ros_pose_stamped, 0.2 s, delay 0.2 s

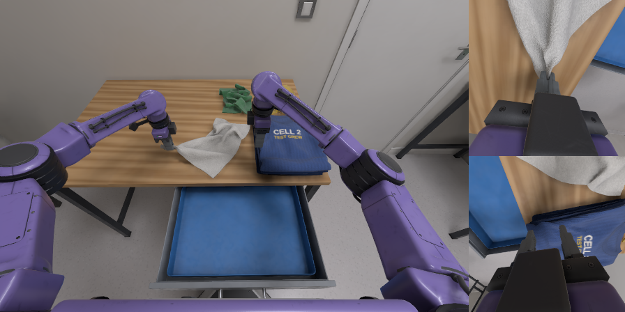R 604 -88 982, 0 0 -100, 100 0 0, 50. L 628 260 910, 0 -1 -100, -100 -9 0, 5. Base. Head 0 52. Camera 125 0 1487, 62 0 -79, 0 -100 0
right_pose: {position: {x: 0.6044, y: -0.0876, z: 0.9816}, orientation: {x: 0.708, y: 0.707, z: 0.000, w: 0.001}}
right_gripper: {position: 0.0500}
left_pose: {position: {x: 0.6278, y: 0.2604, z: 0.9099}, orientation: {x: 0.737, y: -0.676, z: 0.001, w: 0.002}}
left_gripper: {position: 0.0046}
base: {forward: 0.0000, left: 0.0000, turn_left: 0.000}
head: {pan: 0.000, tilt: 0.906}

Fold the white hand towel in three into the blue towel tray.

right_pose: {position: {x: 0.6045, y: -0.0877, z: 0.9814}, orientation: {x: 0.708, y: 0.707, z: -0.001, w: 0.001}}
left_pose: {position: {x: 0.6272, y: 0.2960, z: 0.8928}, orientation: {x: 0.714, y: -0.701, z: -0.001, w: 0.001}}
left_gripper: {position: 0.0000}
base: {forward: 0.0001, left: 0.0000, turn_left: 0.000}
